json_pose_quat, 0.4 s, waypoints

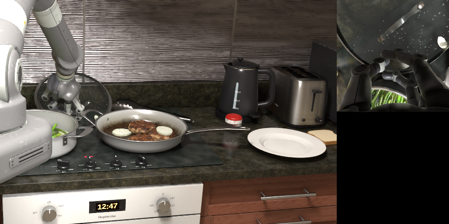R 737 386 970, 32 38 -87, 28 -91 -29, 62, tips 0 -20 175, 30 -16 152, 0 64 178, -30 -16 152. Camera -691 -821 1624, 83 45 -33, 49 -87 7
{"arm": {"position": [0.737, 0.386, 0.970], "rotation": [0.175, -0.960, -0.114, -0.187], "gripper": 0.062, "thumb": [0.000, -0.020, 0.175], "index": [0.030, -0.016, 0.152], "middle": [0.000, 0.064, 0.178], "ring": [-0.030, -0.016, 0.152]}}

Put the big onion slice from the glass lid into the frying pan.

{"arm": {"position": [0.737, 0.386, 0.968], "rotation": [0.174, -0.960, -0.115, -0.186], "gripper": 0.030, "thumb": [0.000, -0.005, 0.171], "middle": [0.000, 0.044, 0.179]}}
